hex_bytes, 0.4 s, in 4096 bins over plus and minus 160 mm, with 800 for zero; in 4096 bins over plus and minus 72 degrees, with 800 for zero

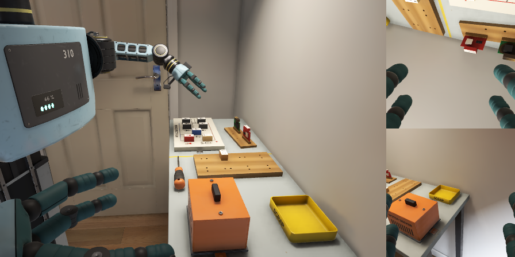R -65 178 186, 81 17 56, 57 2 -82, 112, tips 19 -66 131, 19 66 131, -19 66 131, -19 -66 131. L 31 216 941, 74 60 -32, 10 36 93, 84, tips 19 50 131, 19 -50 131, -19 -50 131, -19 50 131. Base. Camera 435, 0 37 93, 100 -1 0

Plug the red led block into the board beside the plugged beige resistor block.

8008008008008008000008008008008008008008008008008008008007AF8097EE8067EF8033E5800800800800800800800800800800800800800800800
